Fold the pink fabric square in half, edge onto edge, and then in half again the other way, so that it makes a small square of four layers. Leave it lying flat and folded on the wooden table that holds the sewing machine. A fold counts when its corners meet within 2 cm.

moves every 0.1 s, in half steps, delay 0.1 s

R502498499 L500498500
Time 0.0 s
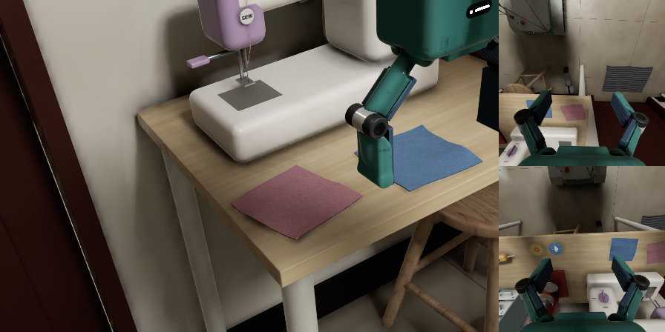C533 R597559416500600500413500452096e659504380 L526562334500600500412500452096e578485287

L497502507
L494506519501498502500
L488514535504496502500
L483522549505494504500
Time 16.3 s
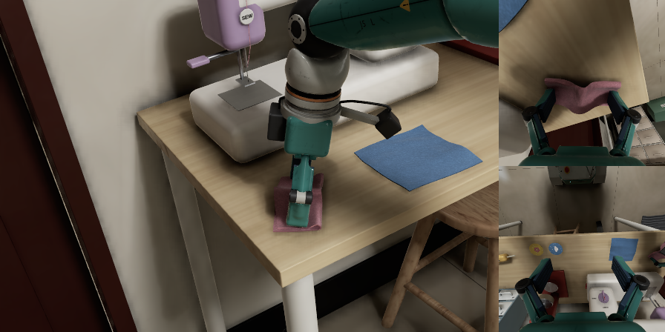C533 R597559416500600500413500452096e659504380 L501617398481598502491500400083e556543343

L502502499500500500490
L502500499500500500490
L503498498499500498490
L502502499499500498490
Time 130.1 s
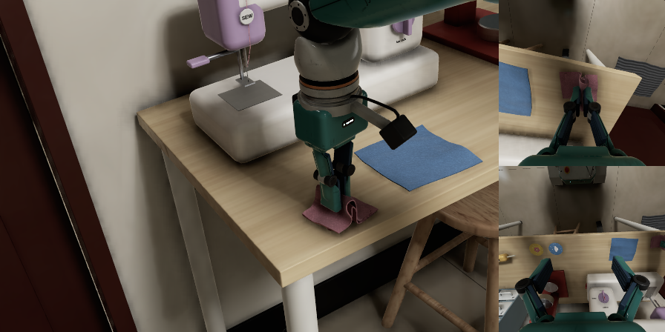C533 R597559416500600500413500452096e659503380 L512611390499600499422499437004e555531337

hold
L502500499500500500510
L502502499500500500522
L502504499
L502504499
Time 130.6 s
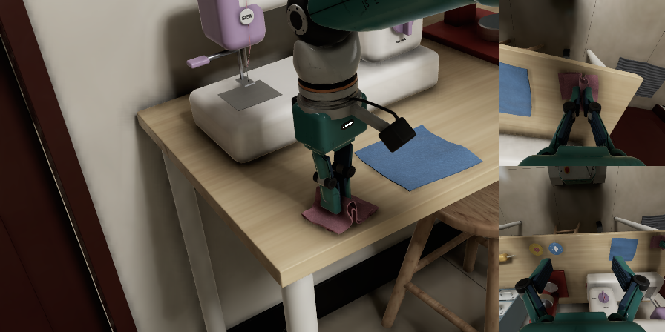C533 R597559416500600500413500452096e659503380 L512612390500600499422500437007e555531337

L502508499
L503510500
L503510500
L502508499
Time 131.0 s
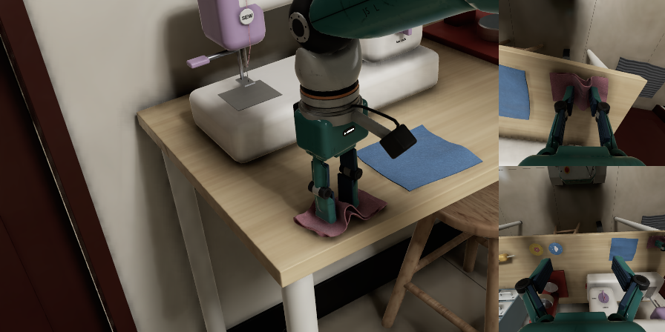C533 R597559416500600500413500452096e659503380 L512614390500600499422500437026e555532337

L500506497
L500506497500500500508
hold
hold
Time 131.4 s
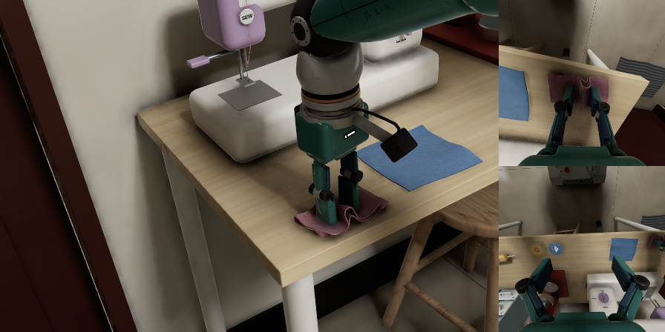C533 R597559416500600500413500452096e659503380 L513615390500600500422500437026e555533337

hold
L502506499500500500508
hold
hold
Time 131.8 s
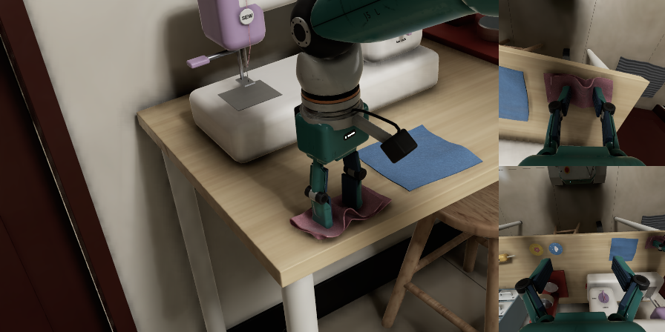C533 R597559416500600500413500452096e659503380 L512615390500600500422500437042e555532337

hold
L502506499499500498508
hold
L500506497
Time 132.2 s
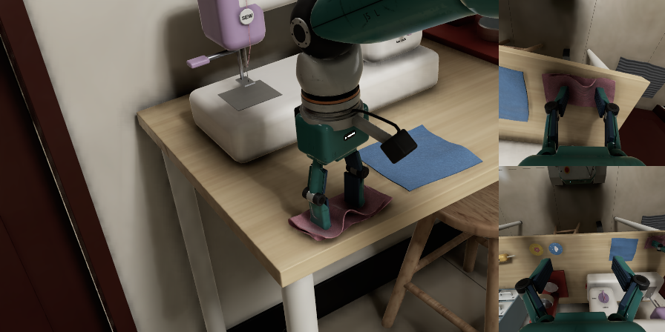C533 R597559416500600500413500452096e659503380 L513615390500600500422500437049e555533337

hold
L500504497500500500507
L500506497
L500506500500500500510
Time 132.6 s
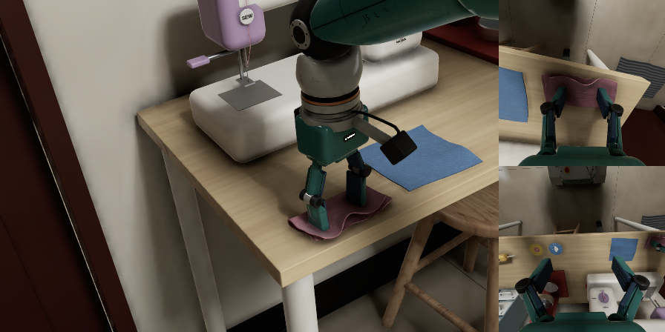C533 R597559416500600500413500452096e659503380 L512616390500600500422500437057e555533337

L502506499
L502506499500500500510
hold
L499504498500500500509
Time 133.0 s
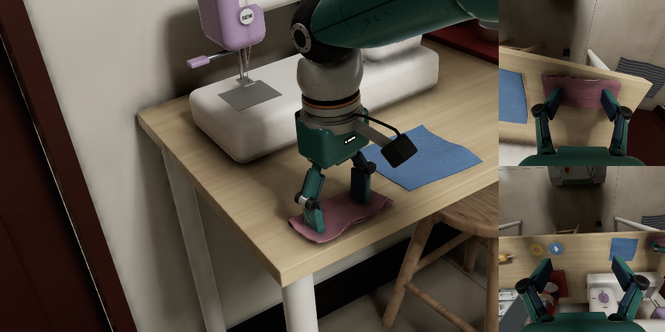C533 R597559416500600500413500452096e659503380 L513616390500600500422500437073e555533337

L499506498
L499506498
L502504499
hold
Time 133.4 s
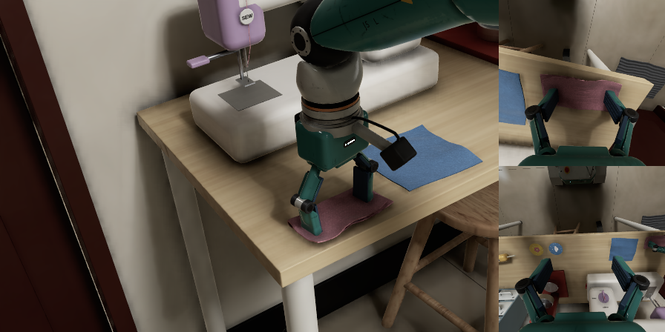C533 R597559416500600500413500452096e659503380 L512617390500600500422500437081e554534337

hold
L502504499500500497500
L499498498507500490500
L499492498514502482500
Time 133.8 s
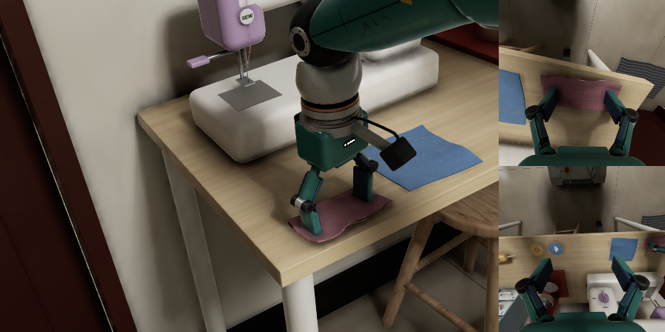C533 R597559416500600500413500452096e659503380 L512617390502600501422502437081e554534337

L499490498516502478500
L499490498518500477500
L499490498518500480500
L499492496513500483500
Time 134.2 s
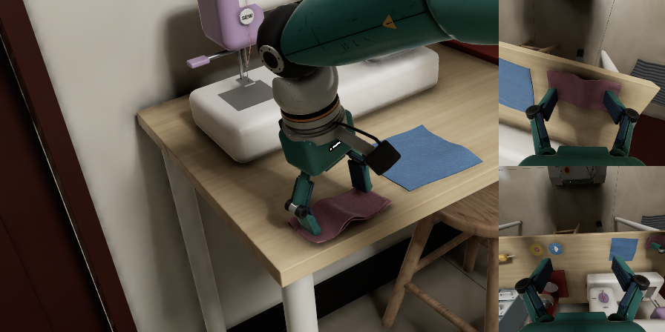C533 R597559416500600500413500452096e659503380 L512615390514598511423518438081e551536334

L500496497507500490500
hold
hold
hold
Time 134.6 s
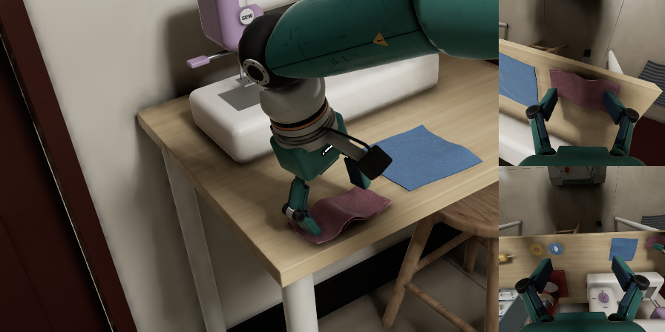C533 R597559416500600500413500452096e659503380 L512614389521596517425527440081e549538332

L502492499
L502484499500500500485
L506478498496500505500
L510478497489502513472
L511482495487502517500
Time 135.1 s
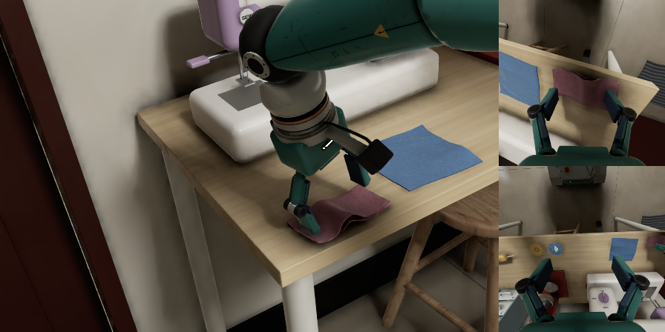C533 R597559416500600500413500452096e659503380 L512612389520597516425525439074e550535332

L511488495487502517477
L510492493487502517500
L511496495487502517484
L509500496491500514500
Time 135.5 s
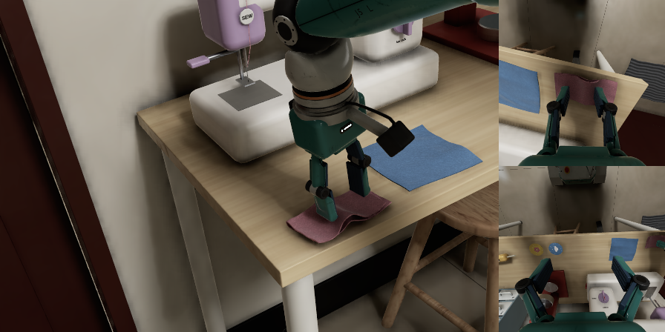C533 R597559416500600500413500452096e659503380 L514610388508599506421510439040e554528333

L508502497493500510500
L503510498
L502518499
L500520497
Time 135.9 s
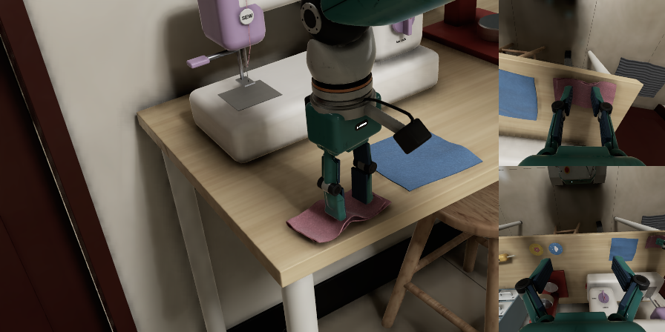C533 R597559416500600500413500452096e659503380 L516611388501600500421501439032e556526334

L500516497
L502510499
L502508499
hold
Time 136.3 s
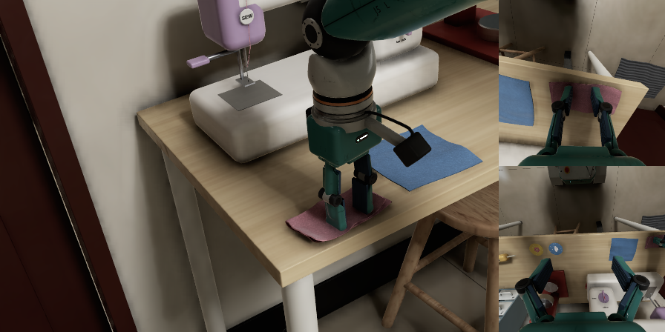C533 R597559416500600500413500452096e659503380 L516614388501600500421501439032e555528335

L500508500500500500500
hold
hold
hold
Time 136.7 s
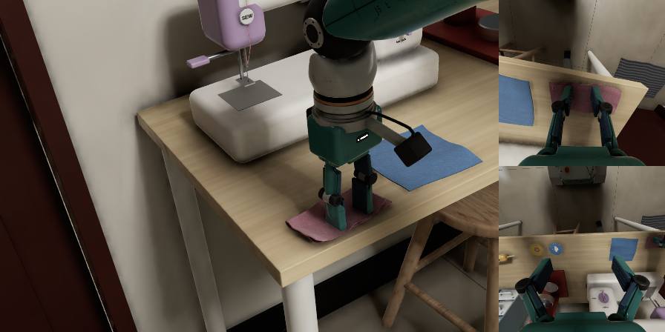C533 R597559416500600500413500452096e659503380 L516615388500600500421500439032e555528335

L502500499
L502492499
L499486498
L498482497
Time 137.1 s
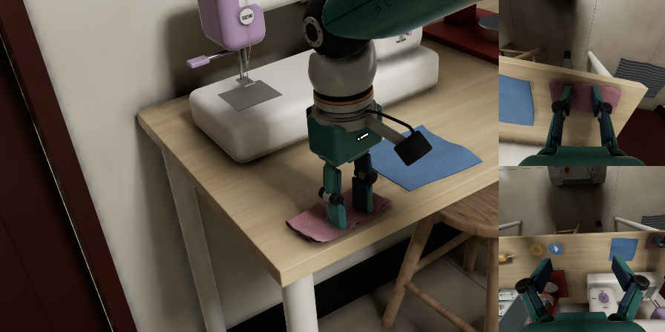C533 R597559416500600500413500452096e659503380 L516614388501600500421500439032e555527335

L496488495
L496498495
L498508497
L499514498
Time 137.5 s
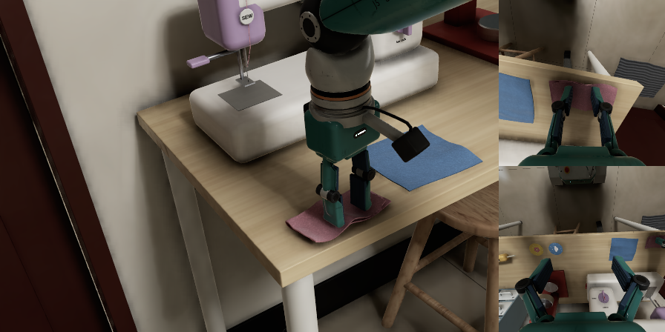C533 R597559416500600500413500452096e659503380 L515613387501600500421500439032e555527334

L500512500
L500508500
L500508500
hold
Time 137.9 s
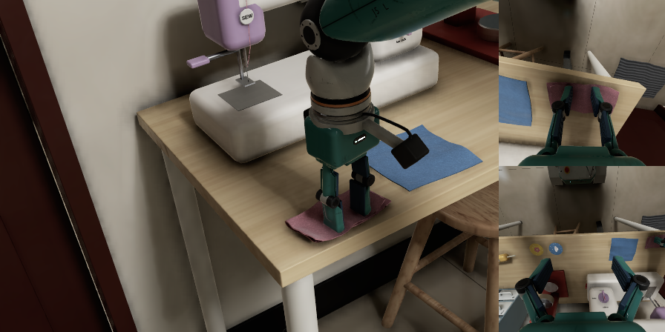C533 R597559416500600500413500452096e659503380 L515615387500600500421500439032e555528334

L502508499500500500497
hold
hold
hold
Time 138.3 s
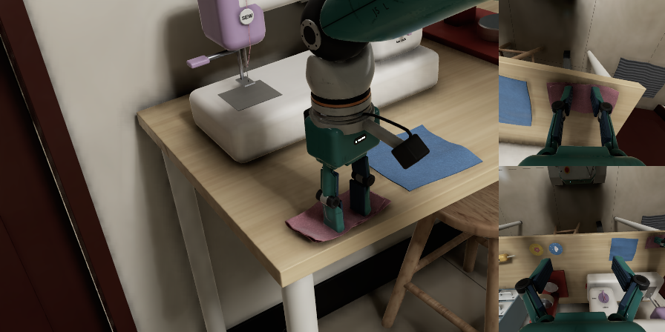C533 R597559416500600500413500452096e659503380 L515615387500600500421500439030e555528334

hold
hold
L500508500500500500490
hold
hold
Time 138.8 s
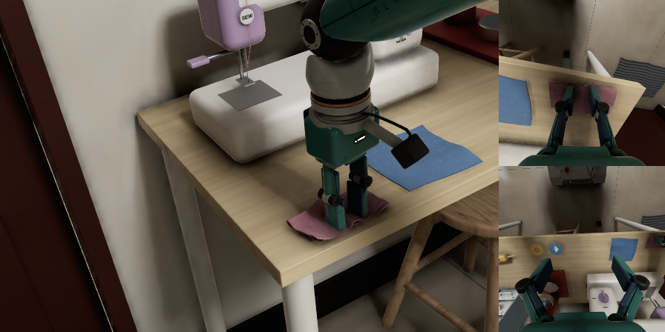C533 R597559416500600500413500452096e659503380 L515614387500600500421500438021e555528334

hold
L502508499499500498490
L502508499499500498490
hold
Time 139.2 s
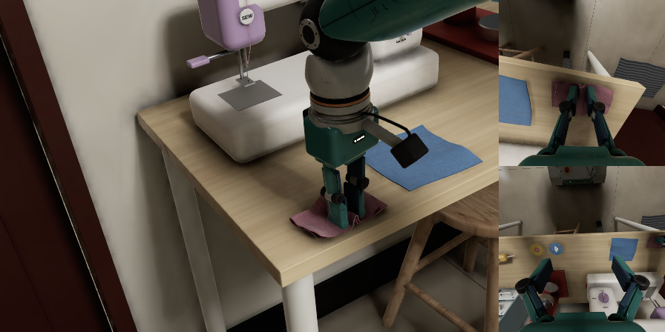C533 R597559416500600500413500452096e659503380 L515614387500600500421500438015e555528335

hold
hold
L503506498
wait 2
L502500499500502500523
L502494499500502500525
L501486502500502500500
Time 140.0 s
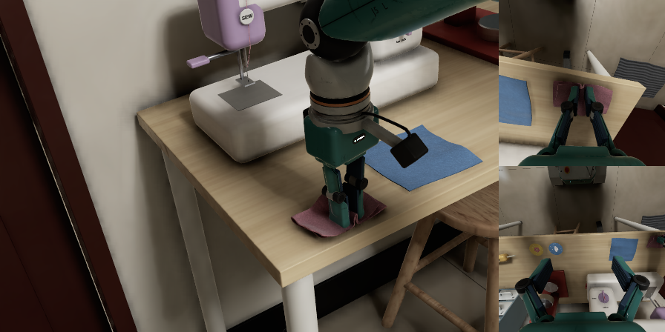C533 R597559416500600500413500452096e659503380 L515614387500600500421500439012e555528335

L497478507500504500520
L492478513500506500500
L487486519500506500496
L486496522500506500500
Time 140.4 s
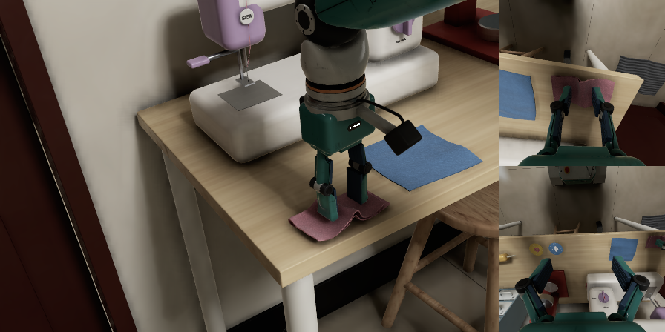C533 R597559416500600500413500452096e659503380 L514611389500600500419500441033e555528335

L488504521
L494510512500502500500
L498514504
L499514498
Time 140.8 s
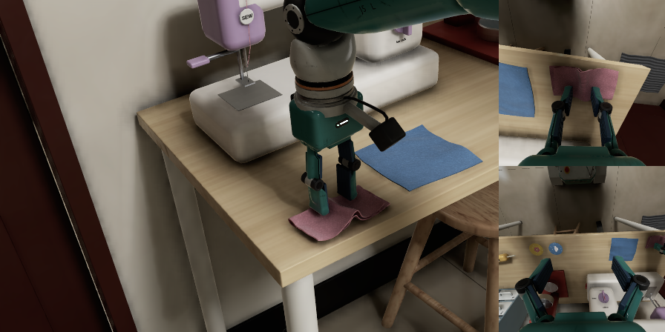C533 R597559416500600500413500452096e659503380 L511613393501600499417500444032e555535339

L500512497
L502510499
L502508499
hold
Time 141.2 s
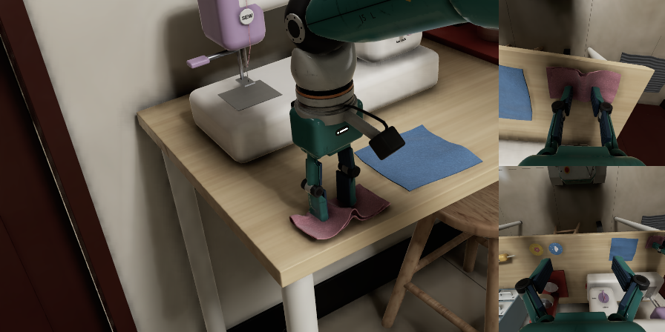C533 R597559416500600500413500452096e659503380 L511615393500600500417500444032e555537340

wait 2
L502498499
L502490499
L503486500
L504482499
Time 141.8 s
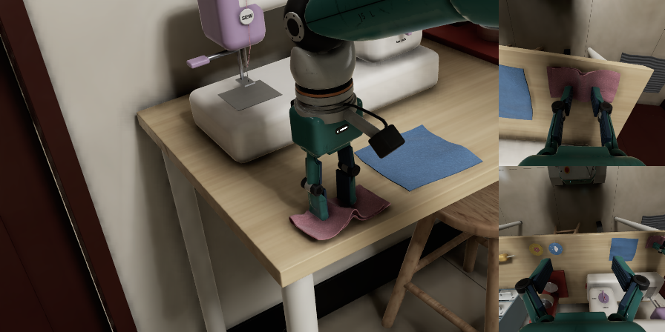C533 R597559416500600500413500452096e659503380 L511614393500600499417500444032e555536340

L506488501
L504498502
L501508502
L500512500
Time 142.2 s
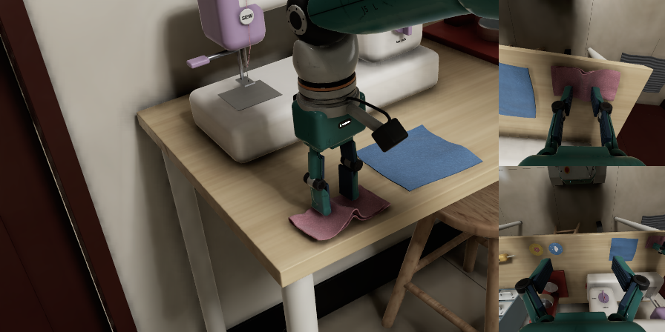C533 R597559416500600500413500452096e659503380 L512613393500600499417500444032e556535340

L500512497
L500510497
hold
hold
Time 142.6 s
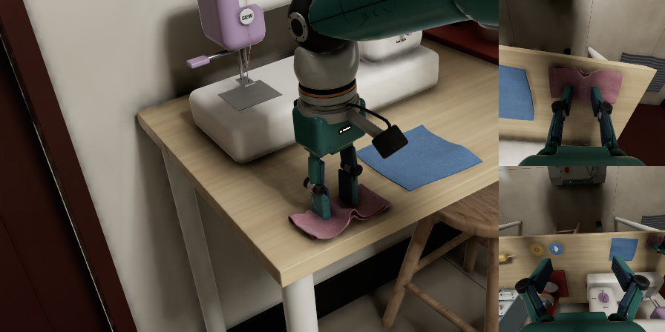C533 R597559416500600500413500452096e659503380 L512615393500600500417500444032e555536340

L502508499500500500497
hold
hold
hold
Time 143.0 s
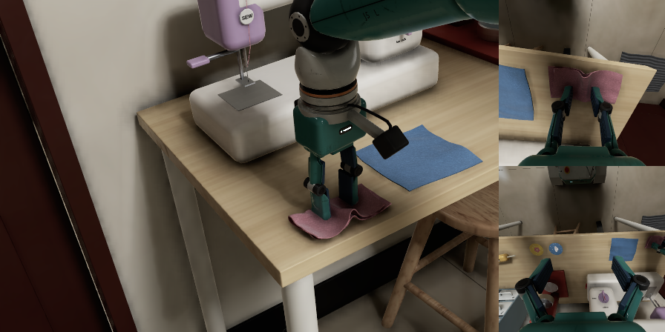C533 R597559416500600500413500452096e659503380 L512615393499600500417499443031e555536340

hold
hold
L502508499499500498490
hold
hold
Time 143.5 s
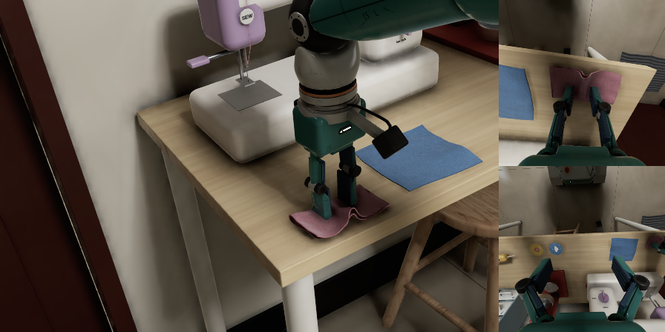C533 R597559416500600500413500452096e659503380 L512615393499600500418500443025e555536340

hold
L503508498499502498490
L503506498499502498490
L502506499
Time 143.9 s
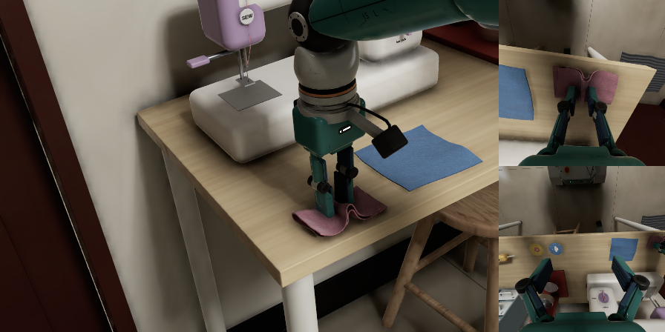C533 R597559416500600500413500452096e659503380 L512615393500600500417500443019e555536340

hold
hold
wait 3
L502498499502500499523
L503492498502500499540
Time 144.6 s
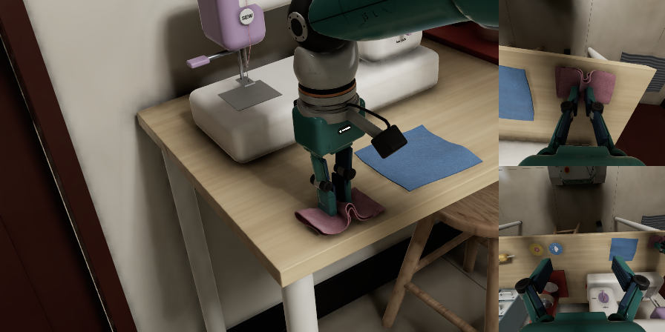C533 R597559416500600500413500452096e659503380 L512615393500600499417500444011e556536340

L503484493500500500540
L505478489500500500540
L508480487500500500540
L509488486500500500540
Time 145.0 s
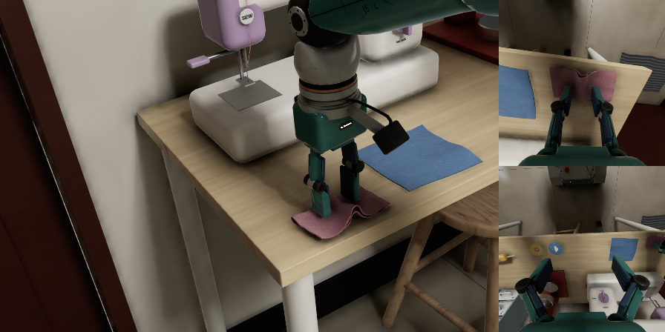C533 R597559416500600500413500452096e659503380 L512612392500600500417500444041e556533338

L508496487500500500540
L506502488500500500539
L504504492
L500504497
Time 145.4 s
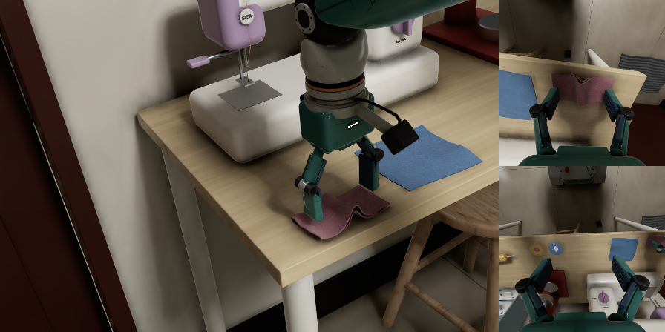C533 R597559416500600500413500452096e659503380 L514612390500600500417500444082e556529336

hold
hold
hold
L500498500500500500481
L498500501
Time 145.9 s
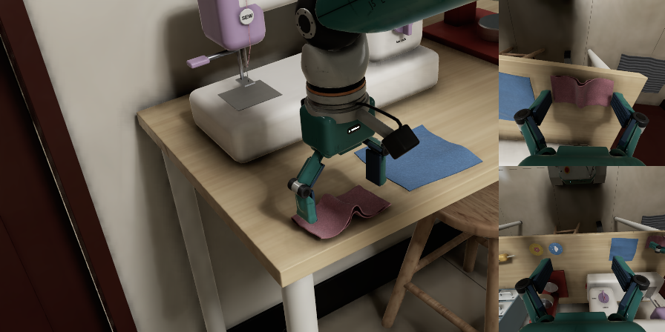C533 R597559416500600500413500452096e659503380 L514612390500600500417500444096e555529336

L498506501
L500510500
L500512500
L502512499
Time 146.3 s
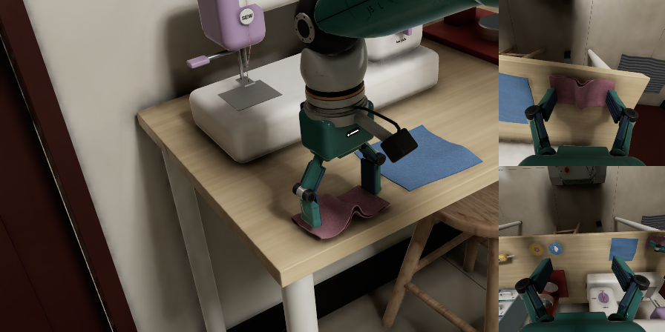C533 R597559416500600500413500452096e659503380 L514614390500600500417500444077e555531337

L500510497
L500508497
L500506500
L500508500500500500490
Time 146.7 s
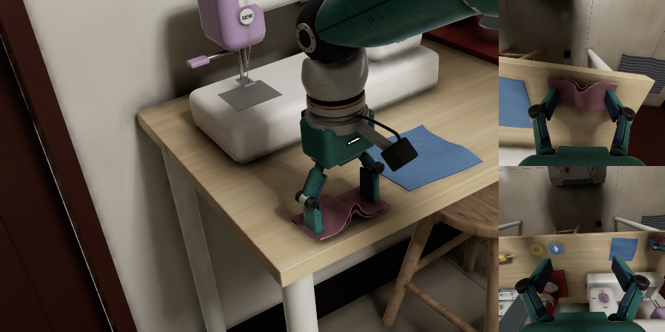C533 R597559416500600500413500452096e659503380 L514616390500600500417500444078e555532337

L500508497500500500490
L500506497500500500490
L502504499
L502506499499500498490
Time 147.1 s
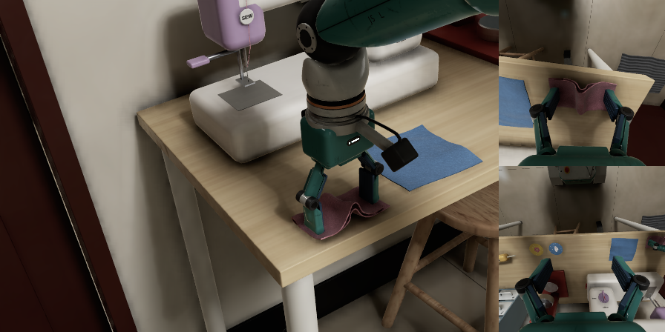C533 R597559416500600500413500452096e659503380 L514616390500600500417500444071e555531337

L502506499499500498490
L502504499500500500490
L502504499499500498490
L502504499499500498490
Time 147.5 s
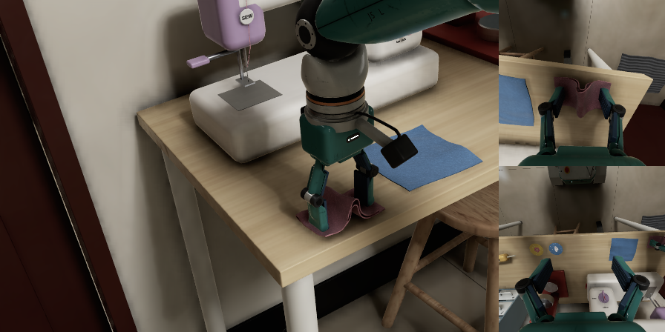C533 R597559416500600500413500452096e659503380 L514615390500600500417500444060e555531337

L503506498500500500490
L503506498500500500490
L500506497499500498490
L500508497
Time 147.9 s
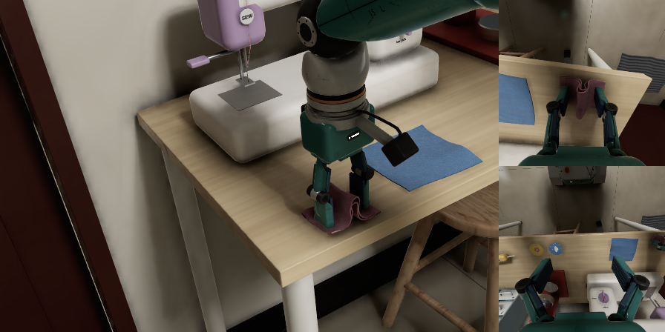C533 R597559416500600500413500452096e659503380 L514615390500600500417500444042e555531337

L502508499499500498497
hold
hold
L503508498500500500494
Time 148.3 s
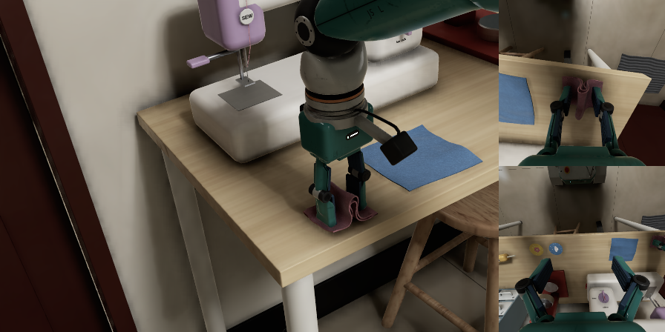C533 R597559416500600500413500452096e659503380 L514615390500600500417500444035e555531337

hold
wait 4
L500508497
hold
hold
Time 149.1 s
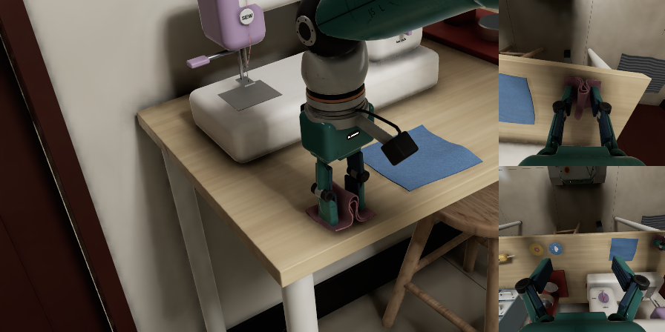C533 R597559416500600500413500452096e659503380 L514614390500600500417500444030e555531337

L502506499499500498490
L502506499499500498490
L502506499500500500490
hold
hold
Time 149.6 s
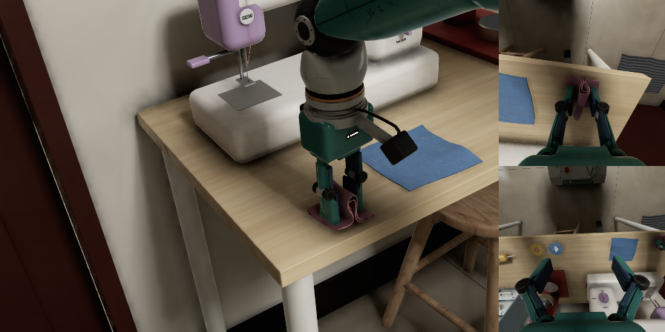C533 R597559416500600500413500452096e659503380 L514614390500600500417500444020e555531337

hold
L500506497499500498490
L500506497499500498490
L503506498499500498490
hold
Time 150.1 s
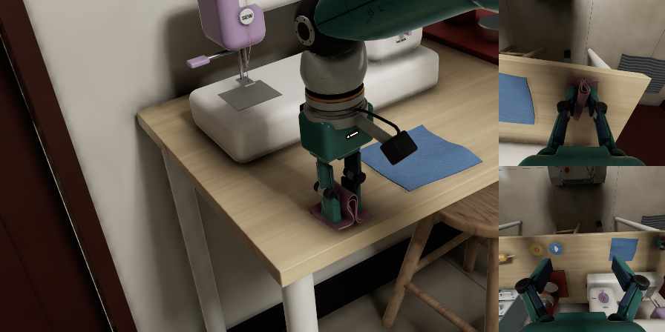C533 R597559416500600500413500452096e659503380 L514614390500600500417500444018e555531337

hold
hold
L502504499500500500496
hold
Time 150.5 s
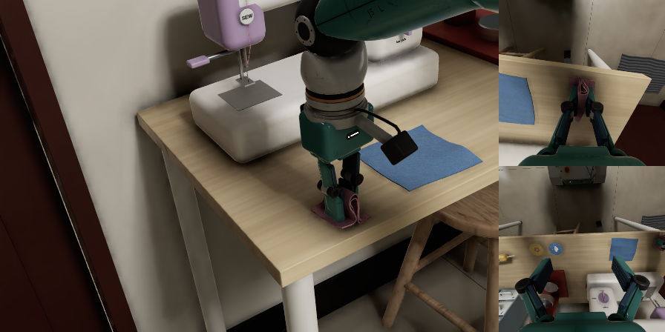C533 R597559416500600500413500452096e659503380 L514614390500600500417500444010e555531337

hold
hold
hold
L500502497
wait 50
L502500499
hold
L500498497498500501490
L500490497495500506500
